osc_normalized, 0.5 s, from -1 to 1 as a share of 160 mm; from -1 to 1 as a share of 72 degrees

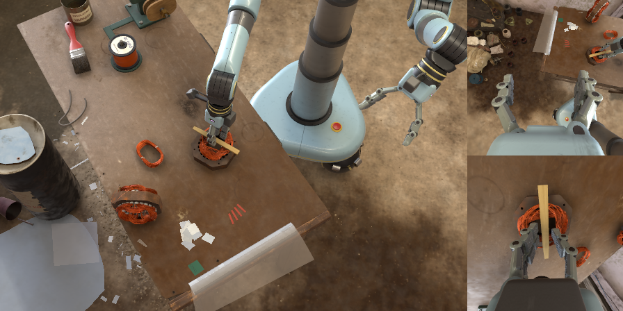R 507 -265 69, 14 -4 -99, 93 -32 15, 26. L 541 146 373, 53 -37 -76, -58 -82 0, 104. Camera 1181 -66 1377, -43 -9 -90, -24 97 1

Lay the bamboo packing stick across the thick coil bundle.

[-0.295, 0.025, 0.340, 0.014, -0.095, 0.008, -0.16, 0.000, 0.000, 0.000, 0.000, 0.000, 0.000, -0.99]
